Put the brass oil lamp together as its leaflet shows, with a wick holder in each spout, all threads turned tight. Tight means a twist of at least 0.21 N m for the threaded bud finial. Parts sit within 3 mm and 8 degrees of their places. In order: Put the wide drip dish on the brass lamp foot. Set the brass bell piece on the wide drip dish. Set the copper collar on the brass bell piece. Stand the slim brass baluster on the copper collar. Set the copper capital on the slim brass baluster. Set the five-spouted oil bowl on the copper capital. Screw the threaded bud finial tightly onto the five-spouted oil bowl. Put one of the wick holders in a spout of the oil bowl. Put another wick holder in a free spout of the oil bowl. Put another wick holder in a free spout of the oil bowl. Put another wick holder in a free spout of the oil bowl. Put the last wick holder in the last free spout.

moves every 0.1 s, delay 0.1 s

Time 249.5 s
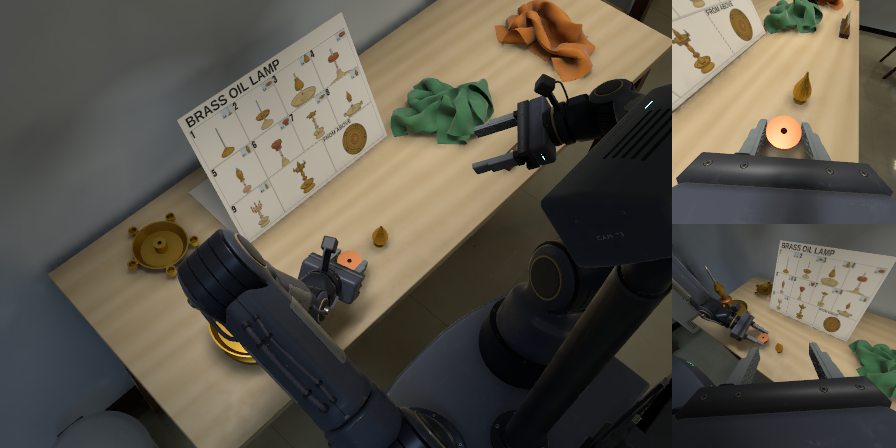C555 R554728445419557511514500599071e617653374 L502793430537558573589500454048e459688362

L500500499500500500490
L500500499500500500490
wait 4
L500492499
L499482498
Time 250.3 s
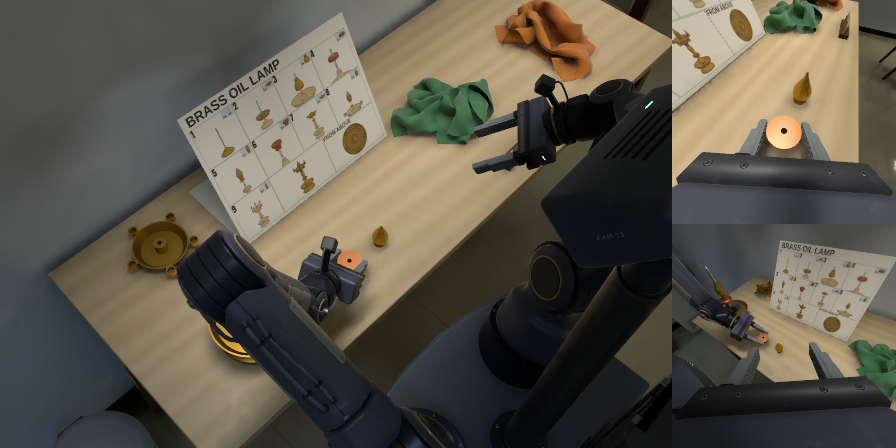C555 R554728445419557511514500599071e617653374 L502793430538558573589499454048e458688362

L496470496500499500500
L491463491e498474466
L489458483501499500500e496472455
L488457475501499500500e499471447
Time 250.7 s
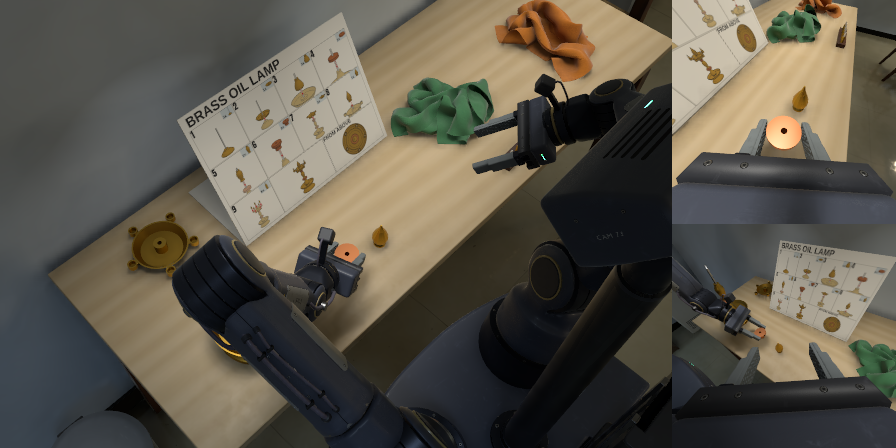C555 R554728445419557511514500599071e617653374 L501785429537558572589499455048e459680353

L489459468e504472442
L490461464500499500500e510473440
R500499499 L490464463501498500500
L489463462501497500500
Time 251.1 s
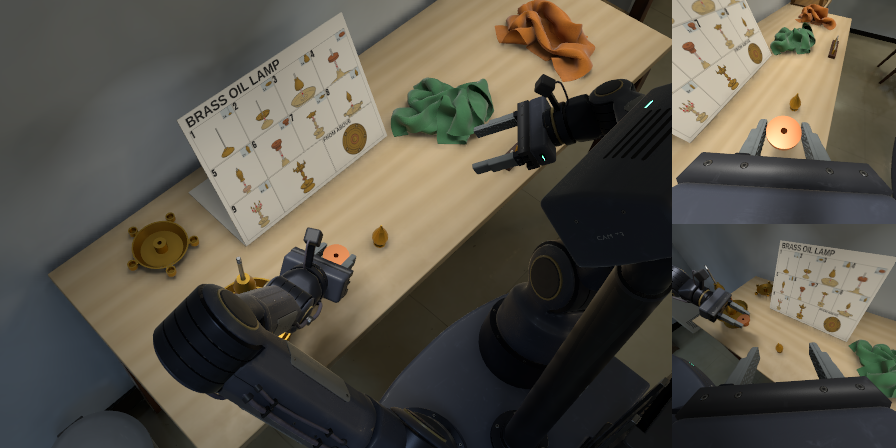C555 R554728445419557511514500599071e617653374 L495765415535558573590500457048e461667329

L488463463500497500500
L487463465500496500500
L484460468500495499500
L481458473500494499500
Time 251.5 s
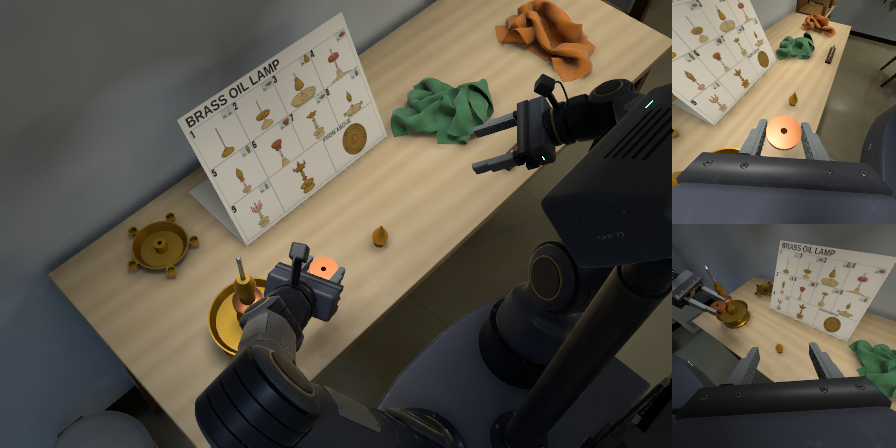C555 R554728445419557511514500599071e617653374 L490752401531558575592501461048e479655306

L477456479500492500500
L475458486500492500500
L476464493501493499500
L479472499501494499500
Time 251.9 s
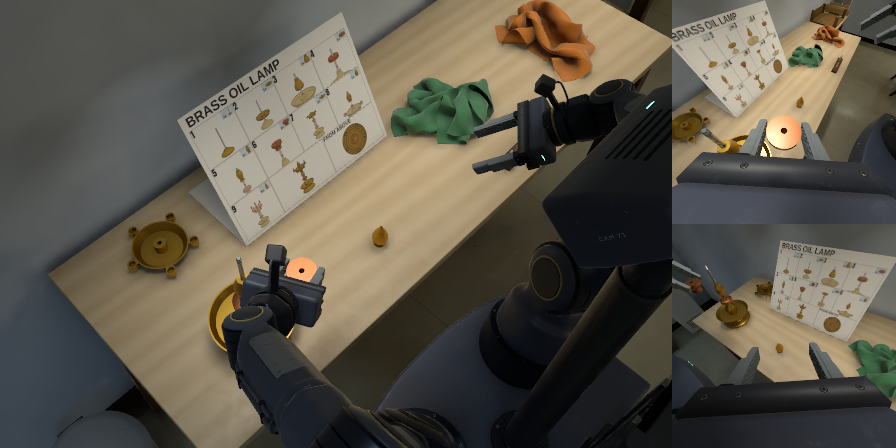C555 R554728445419557511514500599071e617653374 L481734391524558578596500471048e500651292

L486483502500495500500
L492491502
hold
hold
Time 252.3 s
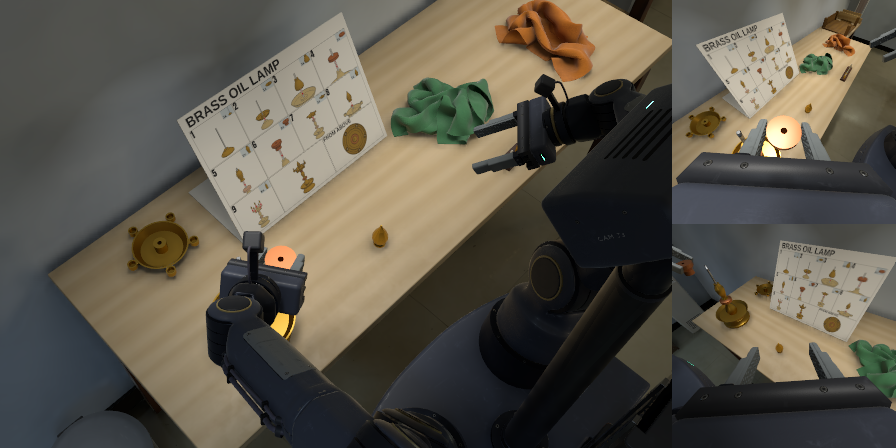C555 R554728445419557511514500599071e617653374 L473724390517558579598500479048e504651290

L500499499
hold
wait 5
L490499503
L479499507
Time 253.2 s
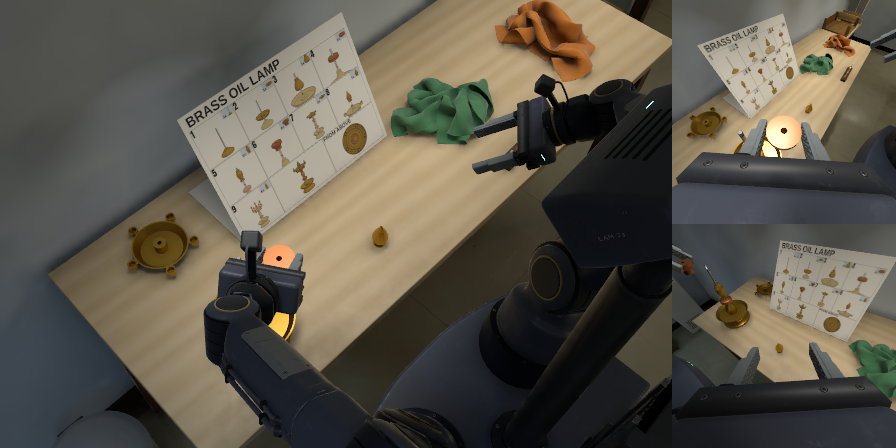C555 R554728445419557511514500599071e617653374 L473724390517558580598500479048e504651290

L471500509
L470501509501499500500
L476502508
L482502506
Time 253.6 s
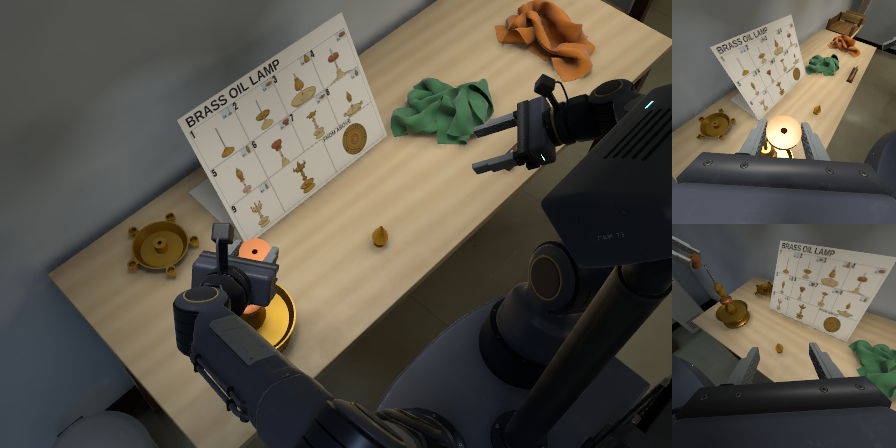C555 R554728445419557511514500599071e617653374 L462724394517558580598500479048e495651295

L489502503
L494501501
hold
hold
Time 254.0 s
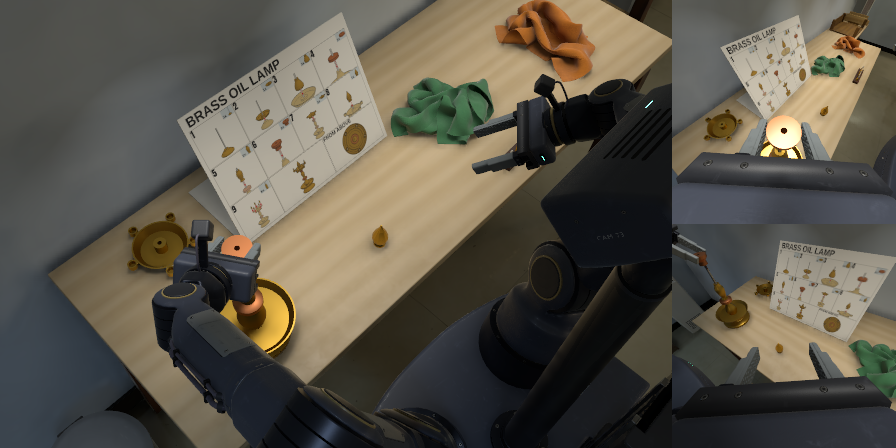C555 R554728445419557511514500599071e617653374 L456726396517558580598500479048e490652298

hold
L500499500
hold
L500501499
L501502499
